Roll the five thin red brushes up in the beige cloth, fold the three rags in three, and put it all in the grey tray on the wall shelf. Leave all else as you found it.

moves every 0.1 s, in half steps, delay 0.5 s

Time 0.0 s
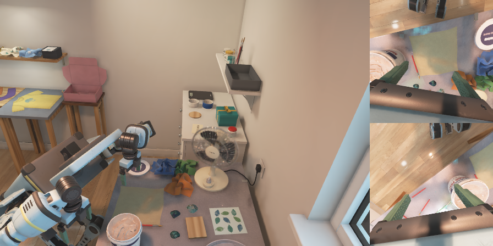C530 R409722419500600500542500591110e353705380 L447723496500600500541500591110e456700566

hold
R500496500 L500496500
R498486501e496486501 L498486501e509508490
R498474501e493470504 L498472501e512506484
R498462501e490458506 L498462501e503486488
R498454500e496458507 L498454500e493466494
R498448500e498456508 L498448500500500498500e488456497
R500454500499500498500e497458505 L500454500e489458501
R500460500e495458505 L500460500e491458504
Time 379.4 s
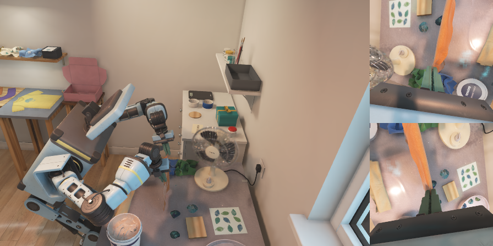C530 R486723492530594518595470497003e428698422 L489721540529594480405530503002e454692622

R481504493499500506500 L479504495
R483502494501500506500 L483502494501500504500
R483504496501500506500 L483504494501500506500
R484502496 L484502496
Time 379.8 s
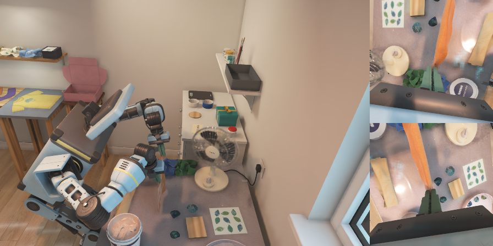C530 R479723490526595518597474497003e425698419 L482721538525595480403526503002e454691621

R488502497499500504500 L488502497500500502500
R490500498 L492500500
R492500498 L492500500
R494500501 L494500501
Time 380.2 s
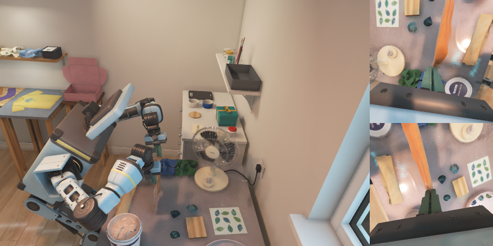C530 R475724488523596518597478497003e424699418 L478722537521596481403522503002e454690620

R496500501 L496500499
R496500499 L496500499
hold
R498500500 L498500501
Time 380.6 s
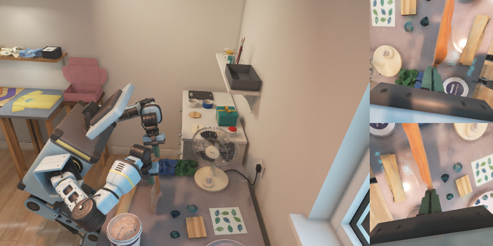C530 R473724488521596518598480497003e423699417 L475722536520596480402521503002e454690620

hold
hold
hold
hold
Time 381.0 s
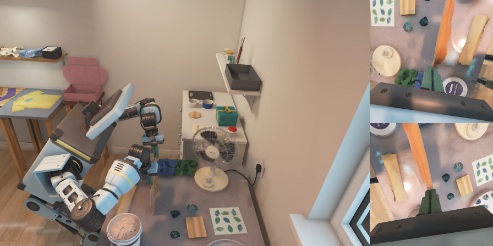C530 R472724488521596518598480497003e423699417 L474722536520596480402521503002e454690620

hold
hold
R496500501 L496500499
R469500501501500502500 L469500501501500504500
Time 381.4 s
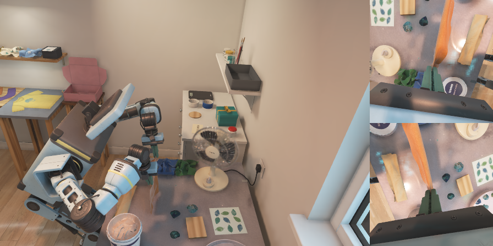C530 R471724488521596518598480497003e423699417 L474722536520596480402521503002e454690620

R440500502501500506500 L440500502500500508500
R425500502500500510500 L425500502500500510500
R435504503500500510500e481496487 L435506503500500508500
R492526500501500504500e493506494 L491524502501500502500
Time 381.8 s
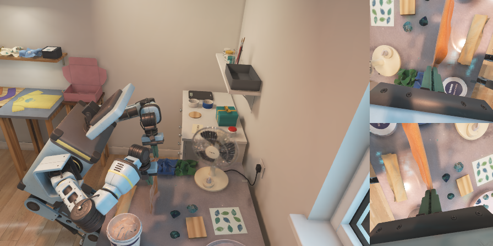C530 R471724488521596518598480497003e422699417 L474722536520596480402521503002e454690620

R550546498501500496500e510520502 L550544498501500496500
R577562498500500490500e517528506 L577562496498500491500
R573568497499500485500e514530503 L575568498499500487500
R563564497498500483500 L564562499498500483500
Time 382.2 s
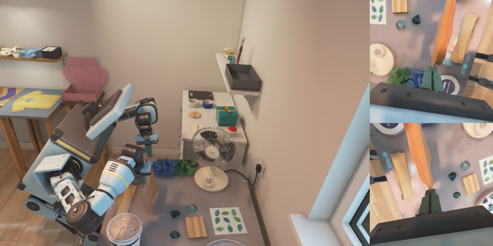C530 R459724488516597518599484497003e418699413 L462723537515597480401516503002e454690621

R557556495498500481500 L556556497498500481500
R548542497498500481500 L548542499498500481500e501514502
R535528498500500484500 L535528498499500485500
R518514500 L518512500500500490500
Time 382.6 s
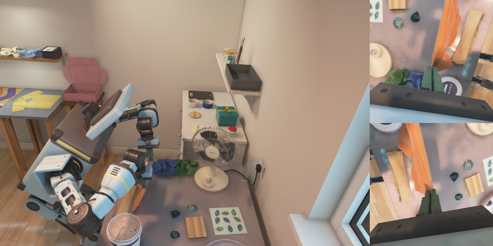C530 R469734488520596519598481497003e421704414 L471733536518596480402519503002e456697622

R506506499
hold
L500498500
hold
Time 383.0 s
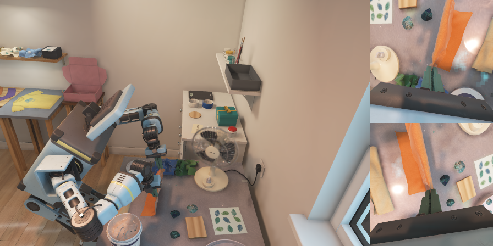C530 R480745488532593518595469497003e421709414 L483744536530593480405531503002e456701623

hold
hold
L500500500
hold
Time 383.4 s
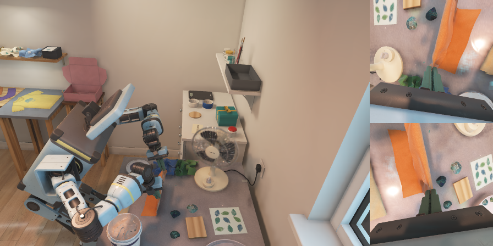C530 R482746488534592518594466497003e421709414 L484745536533592480406534503002e456702623

hold
hold
R498500500 L498502500500500502500
R490504500500500508500 L494510501500500508500
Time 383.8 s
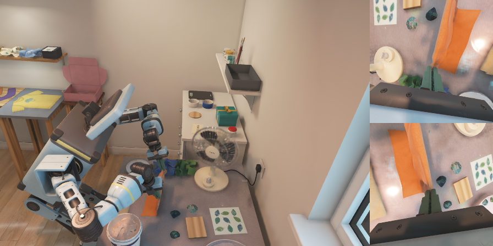C530 R481746488534592518594466497003e421709414 L484744536533592480406534503002e456702623

R482510500500500516500 L487518501500500516500
R477514501501500521500 L484522500501500521500
R477514502501500523500 L484522500501500523500
R477512501501500523500 L484520500501500523500
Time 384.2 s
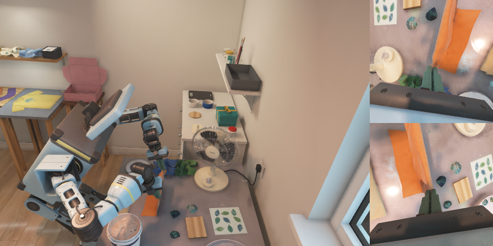C530 R481746488534592518594466497003e421709414 L484745536533592480406534503002e456702623

R477512501501500523500 L483522502501500523500
R475516500501500523500 L479522501501500521500
R473520502501500521500 L477522501501500521500
R473522502501500521500 L475520502501500521500
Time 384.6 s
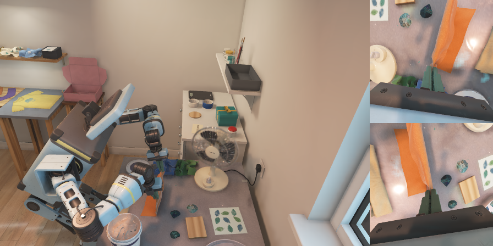C530 R478748488523596519597478497003e423709415 L481748536521596480403522503002e457705622

R473522502501500521500 L475520502501500521500
R473522502499500520500 L475522500501500521500
R473520500499500520500 L475522500501500521500
R473520500501500521500 L475520500501500521500
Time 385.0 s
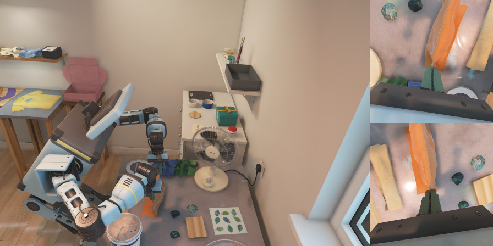C530 R472751488506598519600494497003e424711416 L477753536506598481400506503002e457709621

R473520500501500521500 L475520502501500521500
R473520502501500521500 L475520502499500520500
R473520502501500521500 L475520502499500520500
R473520502501500521500e503506503 L477518501502500519500
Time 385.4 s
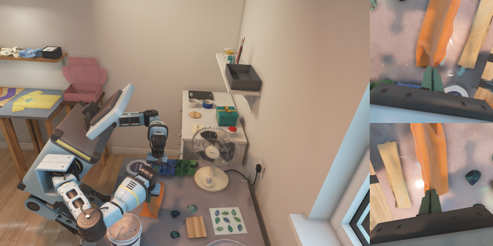C530 R467756488492598519600509497003e425713417 L472757536490598481400491503002e458713620

R475518500500500518500 L477518501502500519500
R485510501500500510500 L485512501501500513500
R494504501
hold
